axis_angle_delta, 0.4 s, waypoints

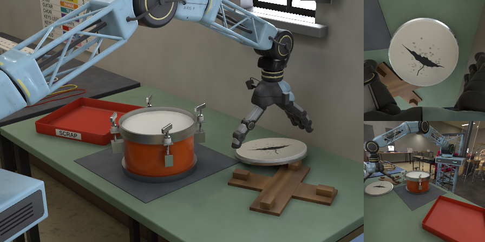R 917 -264 860, 1 0 -100, 89 -45 1, 152, tips 0 -120 155, 30 119 160, 0 119 160, -30 118 160. Camera -557 -877 1555, 79 49 -37, 52 -86 -3

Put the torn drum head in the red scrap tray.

position: 0.0 0.1 -1.0; rotation: -0.93 0.38 0.00 7.0; thumb: 0.0 0.0 0.0; index: 0.0 0.1 0.0; middle: 0.0 -0.1 0.0; ring: 0.0 0.1 -0.1
